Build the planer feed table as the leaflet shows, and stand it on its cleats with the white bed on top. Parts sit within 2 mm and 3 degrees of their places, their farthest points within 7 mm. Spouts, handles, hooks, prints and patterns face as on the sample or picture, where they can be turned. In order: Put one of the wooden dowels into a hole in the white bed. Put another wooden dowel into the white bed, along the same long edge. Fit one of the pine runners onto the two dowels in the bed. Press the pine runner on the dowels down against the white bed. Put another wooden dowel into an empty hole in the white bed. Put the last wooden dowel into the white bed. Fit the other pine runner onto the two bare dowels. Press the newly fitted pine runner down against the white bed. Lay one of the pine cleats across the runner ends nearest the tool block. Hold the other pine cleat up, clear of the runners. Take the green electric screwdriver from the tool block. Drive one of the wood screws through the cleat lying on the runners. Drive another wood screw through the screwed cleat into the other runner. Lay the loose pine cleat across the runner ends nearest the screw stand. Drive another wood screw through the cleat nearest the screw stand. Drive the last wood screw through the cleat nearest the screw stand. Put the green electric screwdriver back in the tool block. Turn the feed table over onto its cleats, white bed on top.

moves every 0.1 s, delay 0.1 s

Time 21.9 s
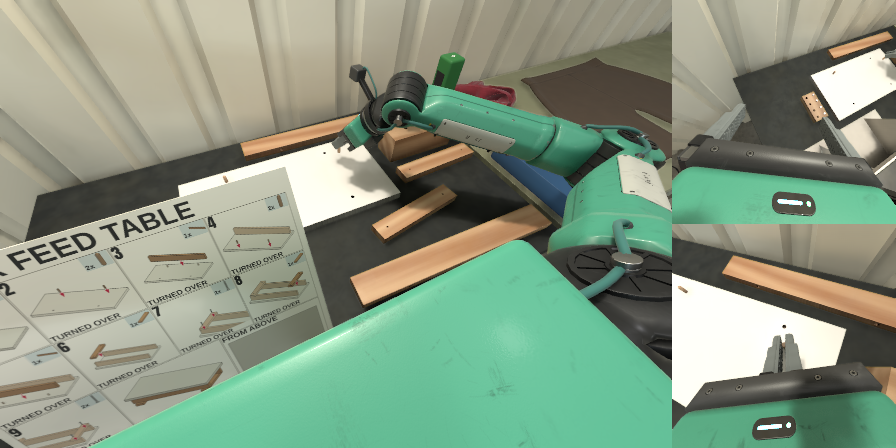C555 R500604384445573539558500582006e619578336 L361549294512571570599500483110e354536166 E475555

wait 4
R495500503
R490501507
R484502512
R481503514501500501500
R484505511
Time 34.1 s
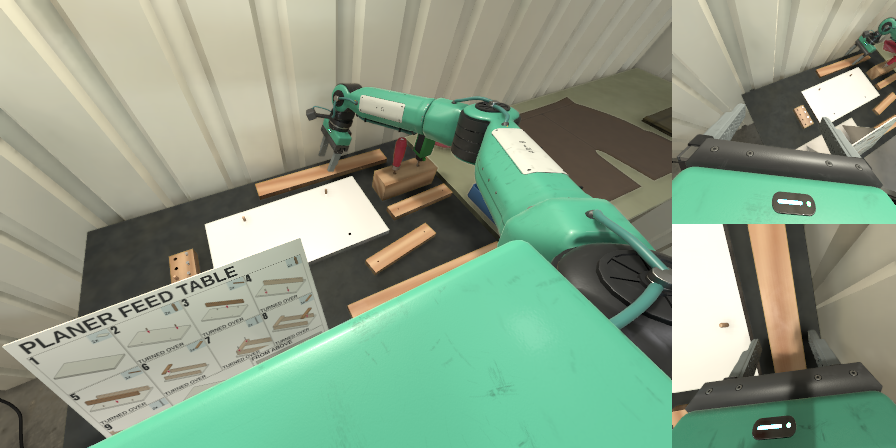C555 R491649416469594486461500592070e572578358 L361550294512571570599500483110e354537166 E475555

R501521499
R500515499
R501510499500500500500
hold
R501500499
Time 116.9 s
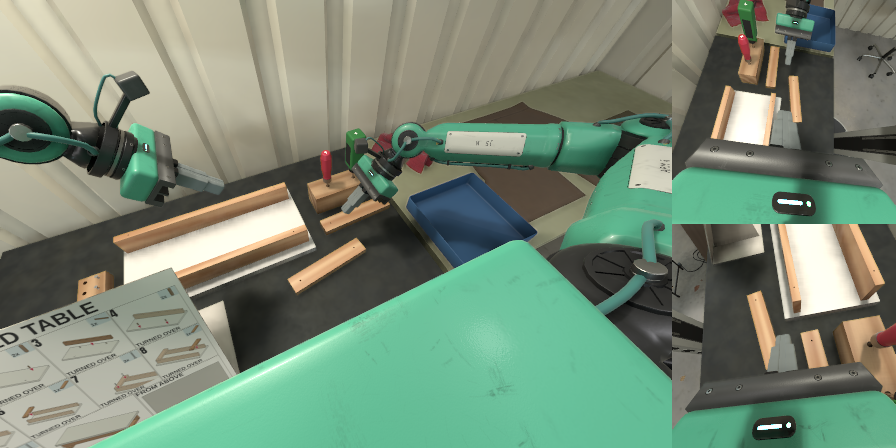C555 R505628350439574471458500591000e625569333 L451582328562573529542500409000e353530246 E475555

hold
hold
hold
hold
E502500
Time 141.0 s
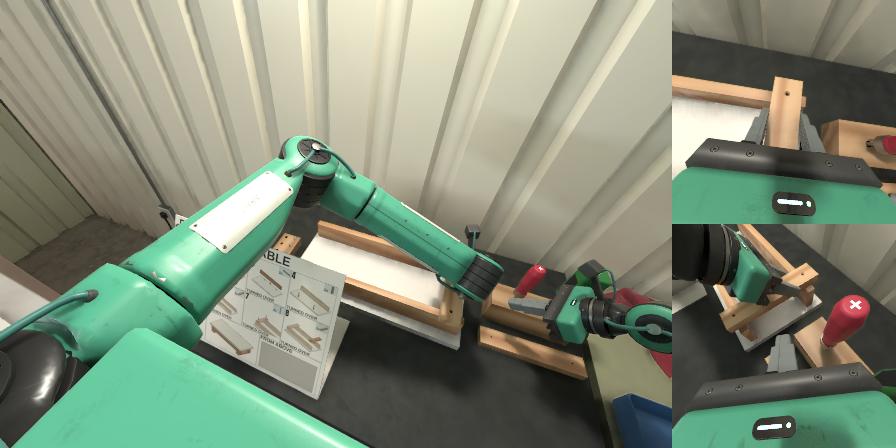C544 R597634326450567555574500567000e658570213 L580645357526575561592500461043e485563348 E523544

hold
L498501499
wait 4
L499499500500500500500
hold
hold
hold
R500500494500499500510 L499499499500500500506
R502501487499499499520 L499499499500500500510
R506504475498498499500
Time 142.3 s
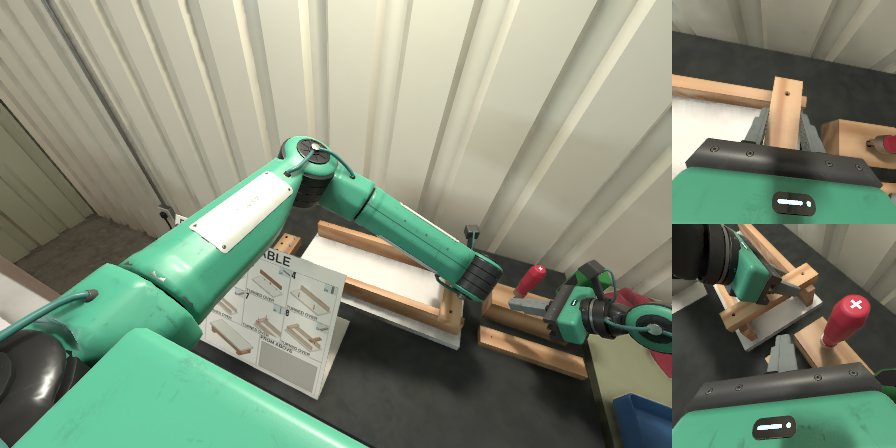C544 R598634325450567555574500567002e659570212 L580645357526575561592500461043e485563348 E523544

R510507465497495498521
R514510458497491497500
R518513456497488497519 L498499500500500500507
R522515461497486498500
R524516470497484498505 L499498500
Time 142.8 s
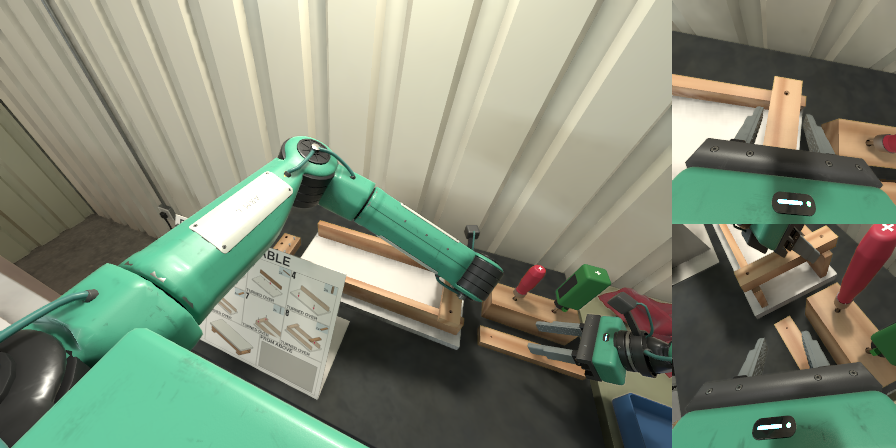C544 R605639307447571545565501576060e658569197 L580645357526575561592500461060e485563348 E523544

R526517487499484498500 L499494500
R527517501500484499500 L499489499
R524515511500486500500 L498481499
R519510516501489500500 L498474499
R512506512501493499500e500507523 L498478499
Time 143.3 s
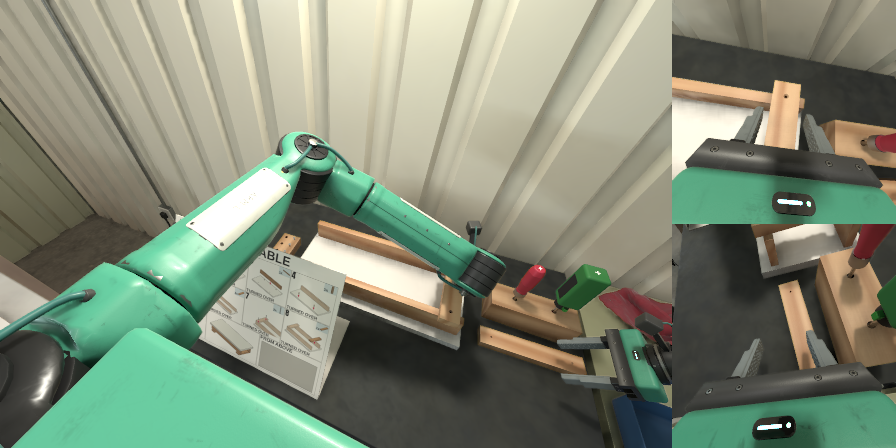C544 R619648302437573527541501591065e658572200 L580640357526575561592500461060e484561349 E523544

R505503506e500503514 L498487499
R501500502500499499500e500501508 L499493499
Re500501505 L499497499
hold
hold
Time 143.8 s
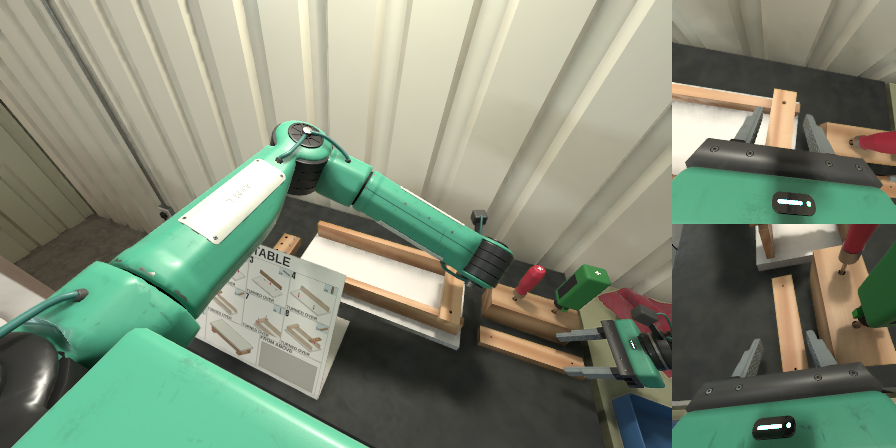C544 R623651306436573523535500594065e658574206 L580634357526575561592500461060e483557349 E523544

R499499500
hold
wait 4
R499503500500500501494
R499508501501500501489
R500514503
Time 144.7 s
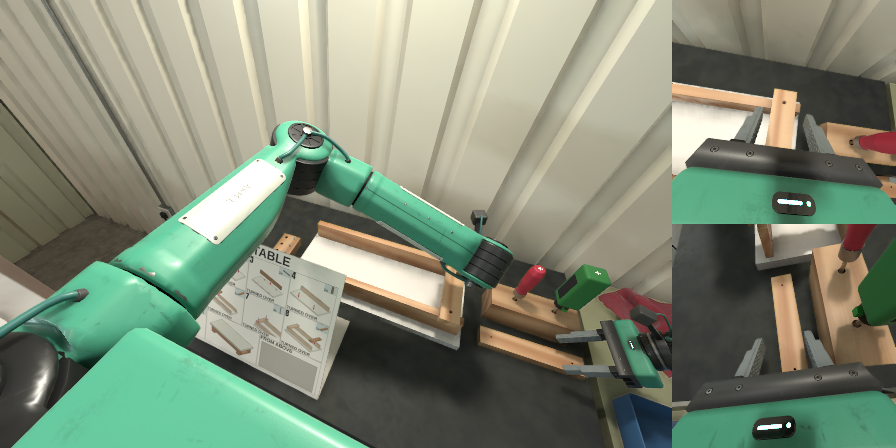C544 R623652306436573524535500594054e658574207 L580634357526575561592500461060e483557349 E523544

R500519503
R500520503
R499517502
R499511501
R499506499
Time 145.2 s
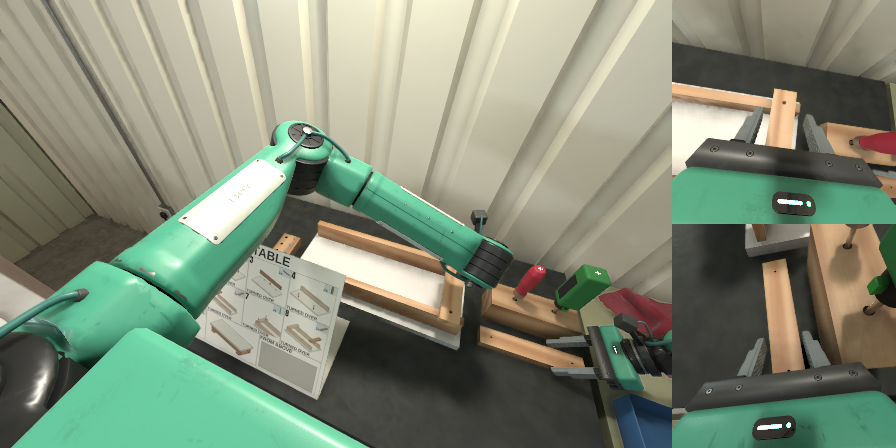C544 R623662308435572524535500594054e657579211 L580634356526575561592500461060e483557349 E523544

R499502499
hold
R499499500500500500460
R499499500500500500460
R499499499500500500460
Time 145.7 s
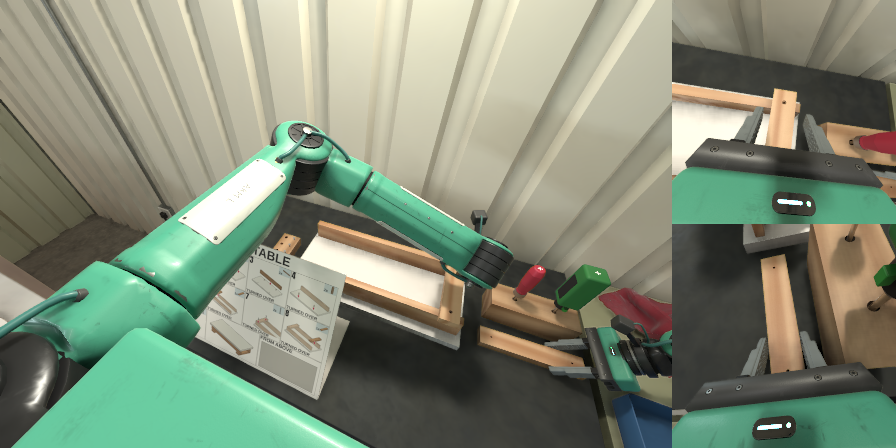C544 R624663308435572524535500594043e657580211 L580634357526575561592500461060e483557349 E523544

R498498499500500500490
R498498499500500500490
R499499500500500500490
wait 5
R498493497 L494496501499500499500
R497485494 L488492502499501498500
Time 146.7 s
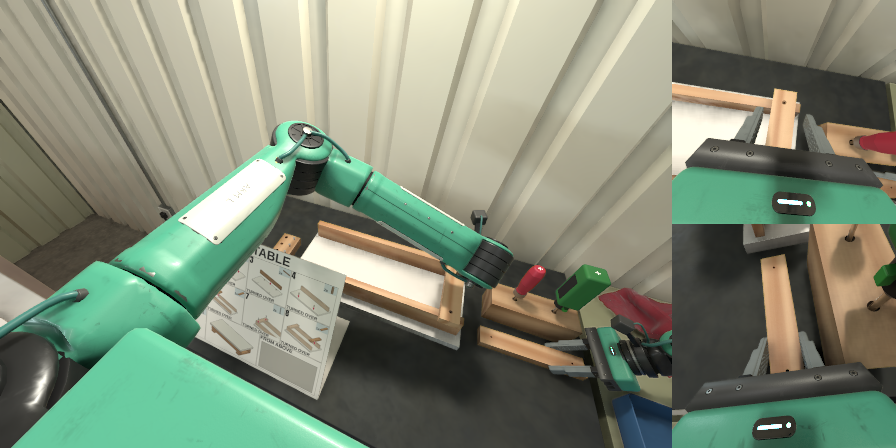C544 R624663308435572524535500594043e657580211 L580634357526575561592500461060e483557349 E523544

R495473491500501500500 L478486506498501495500e472490510
R493462487500502501500e503482481 L470481509496502492500
R492454486499507502500e502478473 L464475512495502490500
R491451486498512503500e500479469 L463472514495502488503
R491451489496515504500e499482470 L464469516494501487500
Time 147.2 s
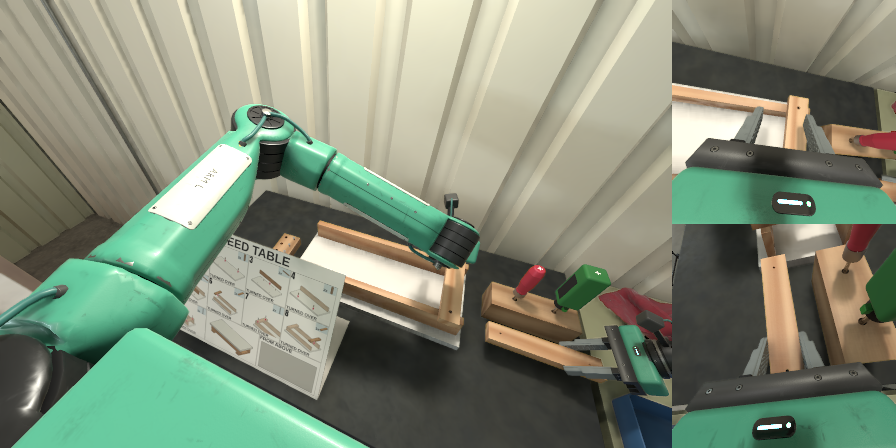C544 R621648303436572527540501592043e658572201 L567626361536574556590488459060e464552355 E523544

R491452493496516505500e498484474 L466466518493501486500
R489454498496516506500 L469466519493500486500
R486453502496517506500 L471463521492500485500
R483453507495517506500 L473463521492500484500
R481453511495516507500 L475463521492499484503e452500490
